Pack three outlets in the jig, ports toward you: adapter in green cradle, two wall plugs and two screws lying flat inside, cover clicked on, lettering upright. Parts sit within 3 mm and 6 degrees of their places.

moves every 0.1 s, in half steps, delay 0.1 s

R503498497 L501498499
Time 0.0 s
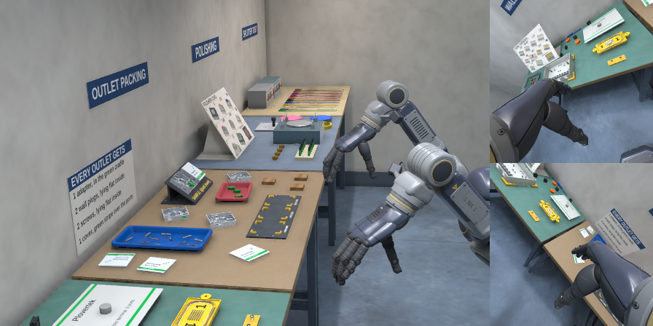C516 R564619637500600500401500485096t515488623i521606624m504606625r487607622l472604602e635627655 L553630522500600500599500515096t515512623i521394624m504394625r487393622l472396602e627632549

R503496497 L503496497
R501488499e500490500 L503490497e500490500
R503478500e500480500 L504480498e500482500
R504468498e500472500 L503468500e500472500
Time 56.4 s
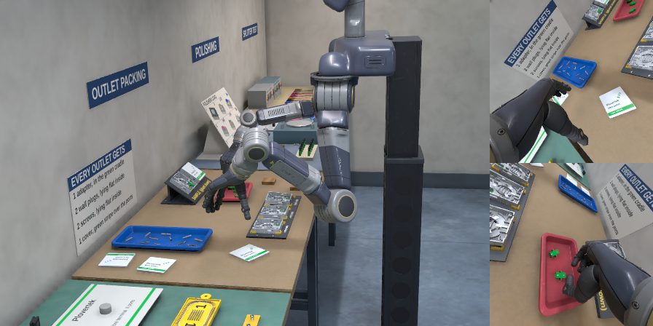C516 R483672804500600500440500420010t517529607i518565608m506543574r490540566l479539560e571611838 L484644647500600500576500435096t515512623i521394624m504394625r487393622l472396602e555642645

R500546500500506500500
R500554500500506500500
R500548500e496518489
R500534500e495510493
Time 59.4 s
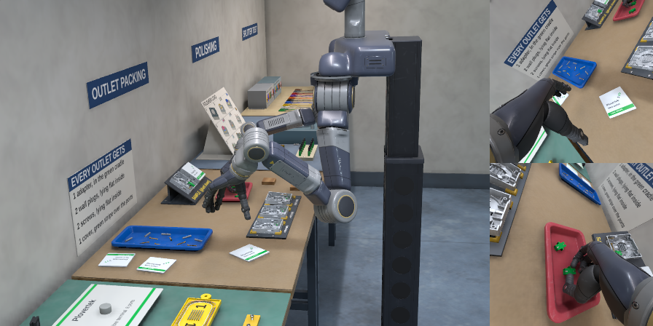C516 R482683804500600500436500423006t518531607i518561609m506543567r490541560l479540555e571616834 L484644647500600500576500435096t515512623i521394624m504394625r487393622l472396602e555642645

hold
hold
hold
R502490500
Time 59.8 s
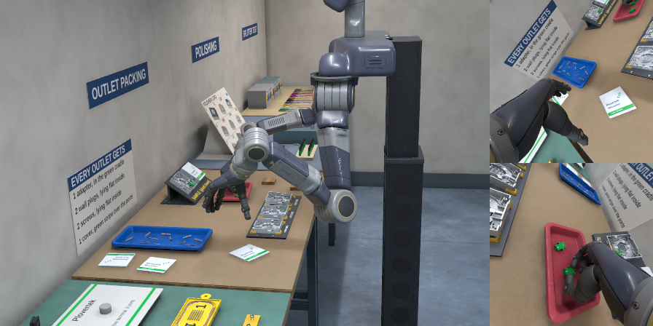C516 R482683804500600500436500423006t518531607i518561609m506543567r490541560l479540555e571616834 L484644647500600500576500435096t515512623i521394624m504394625r487393622l472396602e555642645

R502480500
R502468500
R502462500
R502474500
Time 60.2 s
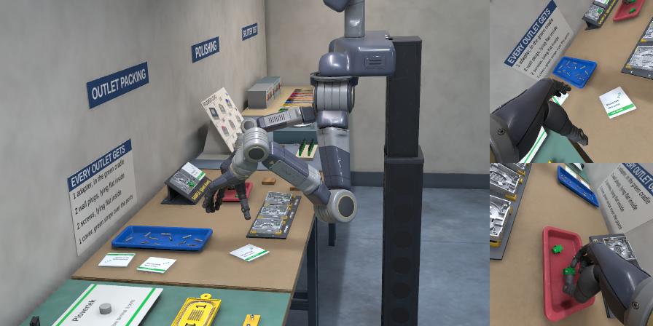C516 R482678803500600500436500423006t518531607i518561609m506543567r490541560l479540555e572615835 L484644647500600500576500435096t515512623i521394624m504394625r487393622l472396602e555642645

hold
hold
hold
R510486478e503490506
R521476451502500500500
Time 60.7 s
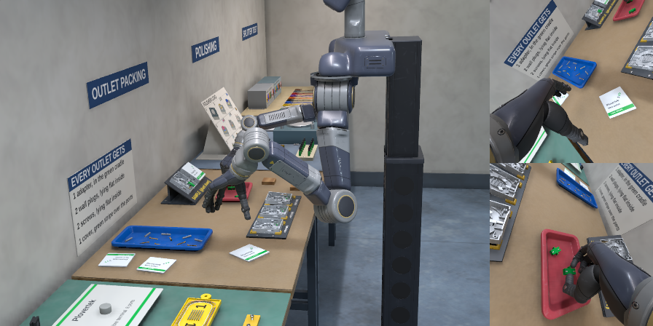C516 R482676804500600500436500423006t518531607i518561609m506543567r490541560l479540555e572614836 L484644647500600500576500435096t515512623i521394624m504394625r487393622l472396602e555642645

R533482418506502497500
R541494394506502497500
R545500383506500497500
R546500381506500497500
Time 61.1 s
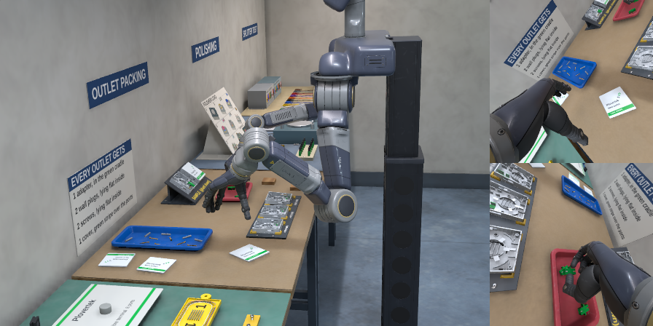C516 R489673787501600503436503423006t518531607i518561609m506543567r490541560l479540555e573613836 L484644647500600500576500435096t515512623i521394624m504394625r487393622l472396602e555642645

R546500381506500497500
R547500383507500497500e462532471
R545500383507502497500
R545500383506502497500t499502499
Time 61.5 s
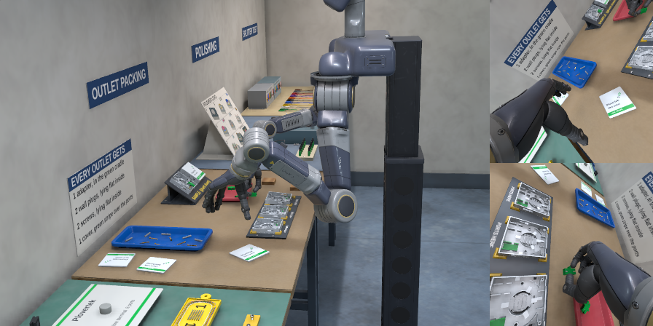C516 R500673758504599509436510423006t518531607i518561609m506543567r490541560l479540555e565621829 L484644647500600500576500435096t515512623i521394624m504394625r487393622l472396602e555642645

R547500383506500497500
R547500385506500497500
R546500387506500497500
R542500392506500497500m500500501
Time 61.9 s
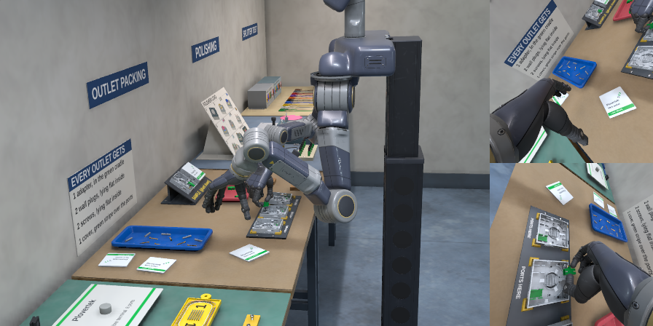C516 R508674736506599513436514424006t517531607i518561609m506543567r490541560l479540555e558630817 L484644647500600500576500435096t515512623i521394624m504394625r487393622l472396602e555642645

R534500412506502499500
R527500438504500499500
R516500468
R506500491
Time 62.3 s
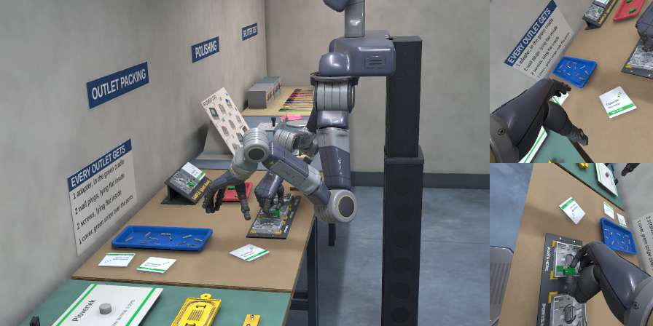C516 R516674717508598517436519425006t517531607i518561609m506543568r490541560l479540555e551637800 L484644647500600500576500435096t515512623i521394624m504394625r487393622l472396602e555642645

hold
hold
hold
hold
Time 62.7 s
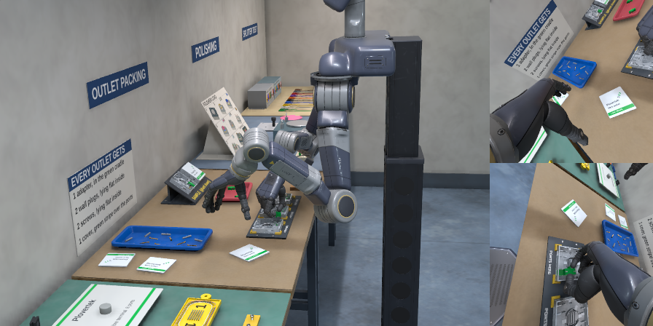C516 R516674715508598517436518425006t517531607i518561609m506543568r490541560l479540555e551638799 L484644647500600500576500435096t515512623i521394624m504394625r487393622l472396602e555642645

R500514502500504500500
R501528504498506500500
R501524504498506500500
R502514502
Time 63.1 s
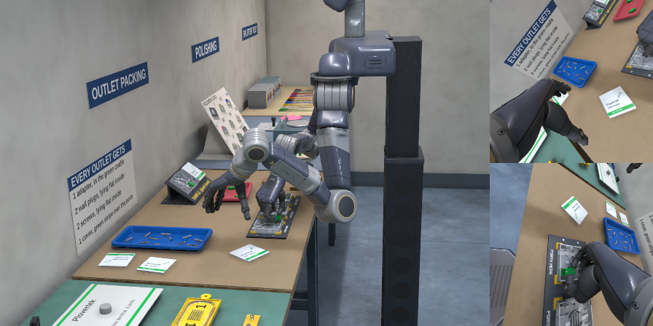C516 R516678716509598516434518427006t517531607i518561609m506543568r490541560l479540555e553638799 L484644647500600500576500435096t515512623i521394624m504394625r487393622l472396602e555642645

hold
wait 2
R502500502
hold
R502502502498498498500
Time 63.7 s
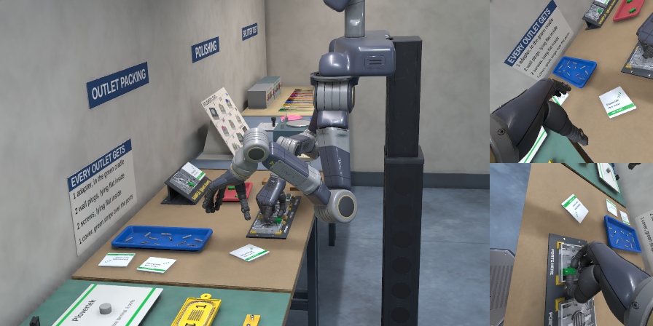C516 R516679715509598516434518427006t517531607i518561609m506543568r490541560l479540555e554639799 L484644647500600500576500435096t515512623i521394624m504394625r487393622l472396602e555642645

R502504502495498497500
hold
R502502502
R502502500496500501500
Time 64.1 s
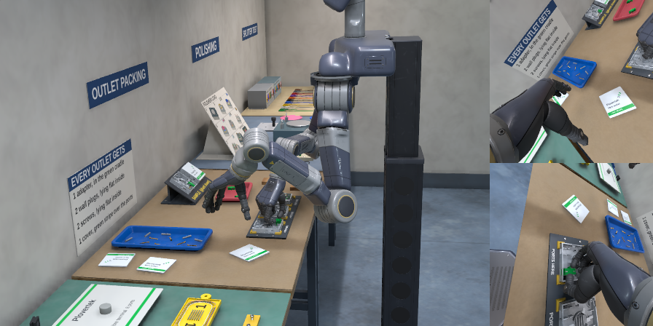C516 R516680716510598514434517426006t517531607i518561609m506543568r490541560l479540555e555638800 L484644647500600500576500435096t515512623i521394624m504394625r487393622l472396602e555642645

R502502500492500502500
R502502502490500502500
R503500504490500502500
R503500504492500502500
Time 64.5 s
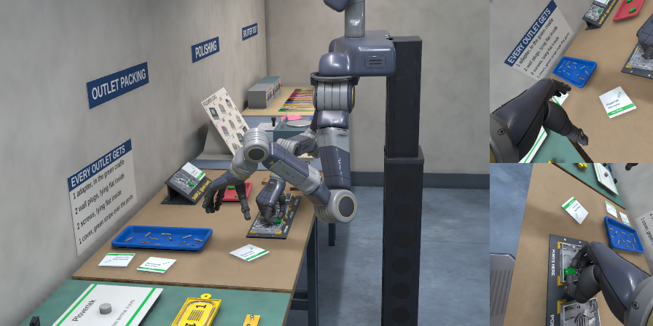C516 R516680715510599509434513426006t517531607i518561609m506543568r490541560l479540555e557638802 L484644647500600500576500435096t515512623i521394624m504394625r487393622l472396602e555642645

hold
hold
hold
Rt500501499i500498499
R502500502t500499500i500499500
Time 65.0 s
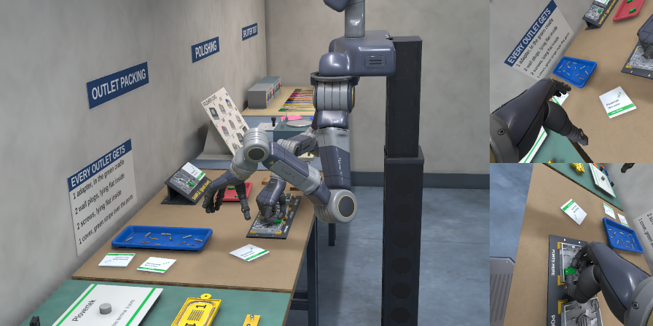C516 R516681715509599506434510425006t517531607i518561609m506543568r490541560l479540555e558638804 L484644647500600500576500435096t515512623i521394624m504394625r487393622l472396602e555642645

Rt500498500i500502500
Rt500497500i500503500
Rt500496500i500506500m500500501r500500501l500500501
Rt500498500m500500503r500500502l500499502
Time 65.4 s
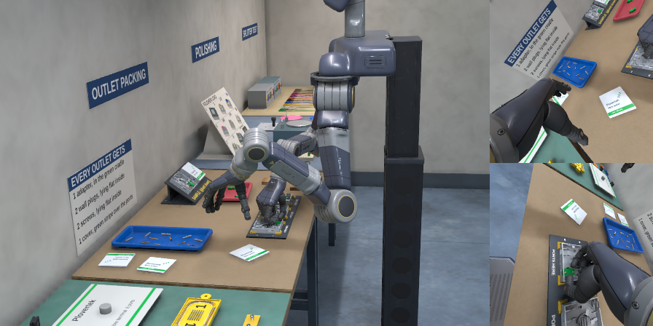C516 R516681716509599506434511425009t517529607i518562609m506543568r490541560l479540555e558638804 L484644647500600500576500435096t515512623i521394624m504394625r487393622l472396602e555642645

Ri499502499m500500504r500500503l500499504
Rm500500504r500500503
R502488502t500501499
R502466502m500500502r500500502l501500501
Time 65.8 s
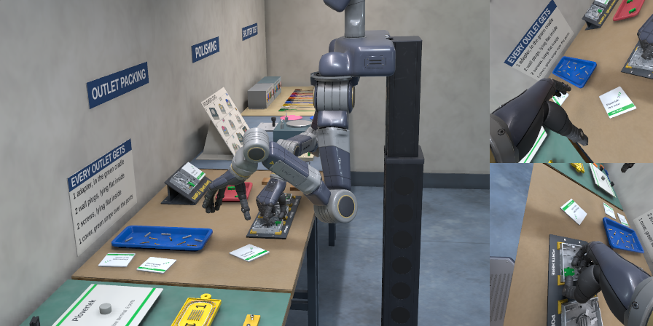C516 R516680716509599506434511425013t517527607i517566608m506543573r490541564l478539558e558638804 L484644647500600500576500435096t515512623i521394624m504394625r487393622l472396602e555642645

R502452500
R502452500
R502466502r500499501
hold
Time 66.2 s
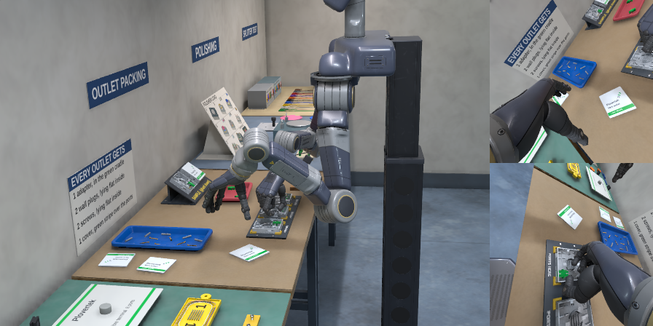C516 R516672715509599506434510425012t517528606i517566608m506543574r490541565l479539559e556638803 L484644647500600500576500435096t515512623i521394624m504394625r487393622l472396602e555642645

R502496502
hold
hold
R487500529498494502500t500501500i500498499
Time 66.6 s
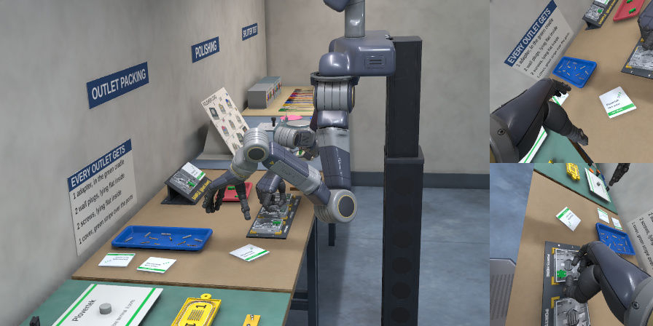C516 R517670716509599506434511425012t517528606i517566608m506543574r490540566l479539559e555638803 L484644647500600500576500435096t515512623i521394624m504394625r487393622l472396602e555642645

R473502560498486502500t500503500i500497499m500500497r500500498l500500498
R464502588496478503500t500501500i500499500m500501500r500500501l500500501
R457502604496474503500m500500501r500500501l500500501
R452502609496474503500m500500502
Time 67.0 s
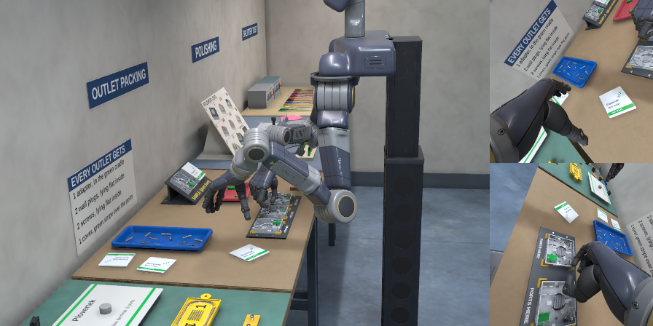C516 R510671730506600505444508418010t517530606i518564607m506544573r490540566l479539559e556632814 L483644647500600500576500435096t515512623i521394624m504394625r487393622l472396602e555642645

R452502609496474503500
R454502609496474503500
R454500609496474503500
R451500607496474503500
